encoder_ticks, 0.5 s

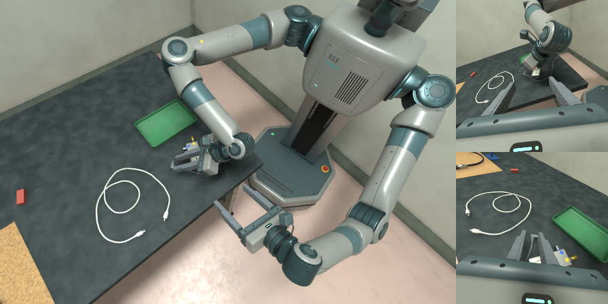R joints 90 31 -104 111 -130 114 133, 653 -282 56, 43 -64 -64, -83 -55 0, 32. L joints 59 12 -31 75 99 -90 117, 662 -48 158, -22 -88 -42, -95 30 -13, 92. Torso joints 612. Camera 883 46 865, -41 -24 -88, -62 79 7
3075,2404,868,3314,567,3346,3565,32,2721,2186,1697,2903,3178,1019,3382,92,612

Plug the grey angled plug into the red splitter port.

3097,2430,816,3278,625,3227,3575,24,2721,2186,1697,2903,3178,1019,3382,92,612
